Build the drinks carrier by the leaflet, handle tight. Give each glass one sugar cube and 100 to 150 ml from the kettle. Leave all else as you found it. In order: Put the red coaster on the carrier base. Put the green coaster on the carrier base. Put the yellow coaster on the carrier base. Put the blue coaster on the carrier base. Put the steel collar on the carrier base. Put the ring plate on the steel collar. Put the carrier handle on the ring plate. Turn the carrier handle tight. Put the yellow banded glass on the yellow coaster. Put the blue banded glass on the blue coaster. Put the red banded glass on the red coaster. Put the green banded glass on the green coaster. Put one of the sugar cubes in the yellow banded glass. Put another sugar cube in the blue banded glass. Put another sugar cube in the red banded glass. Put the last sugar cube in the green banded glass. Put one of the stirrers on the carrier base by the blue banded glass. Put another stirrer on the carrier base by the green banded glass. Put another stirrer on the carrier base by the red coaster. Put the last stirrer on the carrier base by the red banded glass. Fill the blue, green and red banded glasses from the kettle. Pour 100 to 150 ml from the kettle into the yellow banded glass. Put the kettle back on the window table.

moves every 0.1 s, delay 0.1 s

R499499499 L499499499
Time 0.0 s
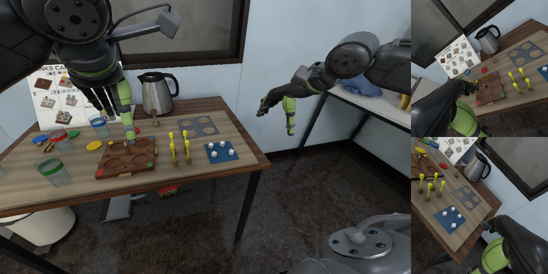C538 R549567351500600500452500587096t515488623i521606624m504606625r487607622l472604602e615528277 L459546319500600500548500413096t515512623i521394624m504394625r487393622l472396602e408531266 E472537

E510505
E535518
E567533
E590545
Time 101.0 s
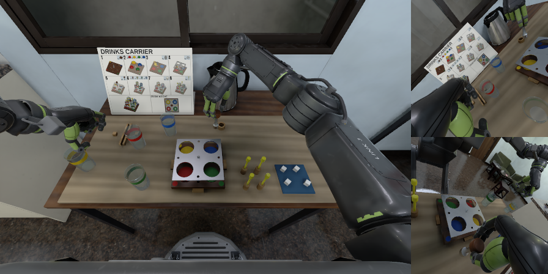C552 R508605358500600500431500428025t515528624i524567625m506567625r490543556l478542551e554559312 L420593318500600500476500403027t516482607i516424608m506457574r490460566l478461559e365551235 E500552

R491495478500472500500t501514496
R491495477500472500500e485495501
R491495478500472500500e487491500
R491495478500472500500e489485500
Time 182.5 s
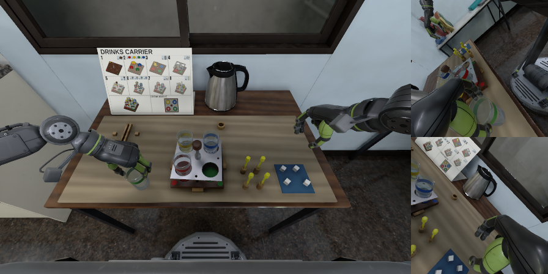C552 R571593321500600500473500596040t515519624i524574625m506575625r490540566l479539560e633549244 L442621305500600500400500498054t515488625i524420625m506419626r490459566l479461560e368556254 E500552

Lt501486499i499504500m500505499r500500497
Li499506500m500507499l501500497
Lt500486498i500508499m500509498r500500497
Li500508499r500500497l501500498
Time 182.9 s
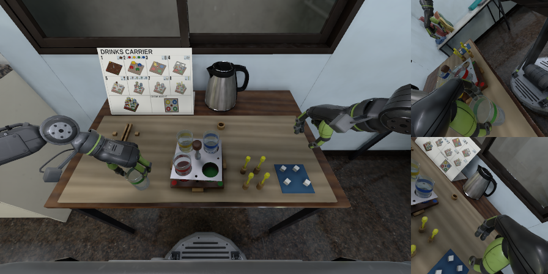C552 R571593321500600500473500596040t515519624i524574625m506575625r490540566l479539560e633549244 L441621305500600500400500498053t515486625i523419626m506418625r490460563l479461557e368556254 E500552

Ll500500498
Lm500508499r500500497l500500498
hold
L499496499r500499497l500499498
L499492499
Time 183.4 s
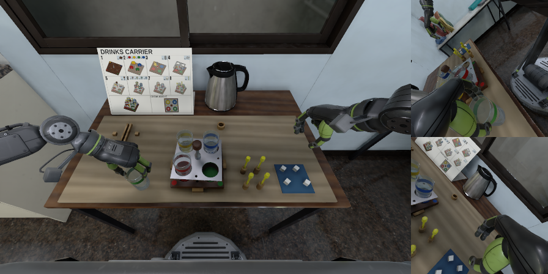C552 R571593321500600500473500596040t515519624i524574625m506575625r490540566l479539560e633549244 L441621305500600500400500498052t515487624i524420625m506419625r490460559l479460554e368556254 E500552

L500485500
L501478500r499499498l500499498
L500471499
L500466499
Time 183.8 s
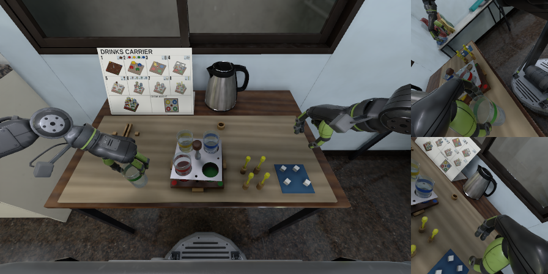C552 R571593321500600500473500596040t515519624i524574625m506575625r490540566l479539560e633549244 L441613305500600500400500498052t515487624i524420625m506419625r490458557l478459552e368555253 E500552

L500463499
L500464499
L503466500
L508468501
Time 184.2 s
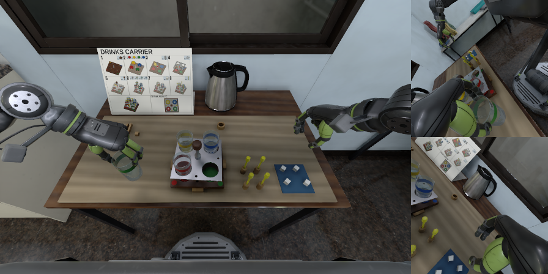C552 R571593321500600500473500596040t515519624i524574625m506575625r490540566l479539560e633549244 L442598305500600500400500498052t515487624i524420625m506419625r490458556l478459551e367552252 E500552

L517473502499498500500
L527479503500496500500
L538485504500495500500e511489529
L547490505500495500500
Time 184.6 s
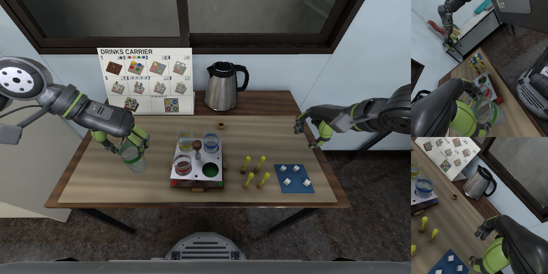C552 R571593321500600500473500596040t515519624i524574625m506575625r490540566l479539560e633549244 L451587306500600500400500494052t515487624i524420625m506419625r490458556l478459551e369550258 E500552

L552493506500494500500
L553495506500493499500
L554495505501493499500
L554495505501494500500e537484542
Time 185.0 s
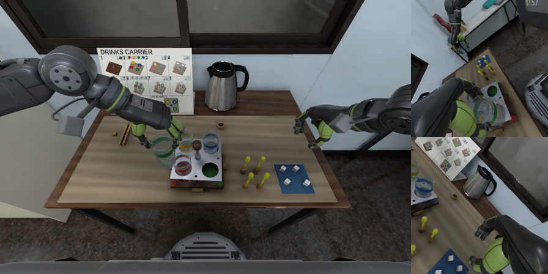C552 R571594321500600500473500596040t515519624i524574625m506575625r490540566l479539560e632549244 L473585309500600499401500485052t515487624i524420625m506419625r490458556l478459551e378545276 E500552

L552495505500494500500e539483538
L549497505500494499500e538486532
L541503504501494499500
L530508504501496499500
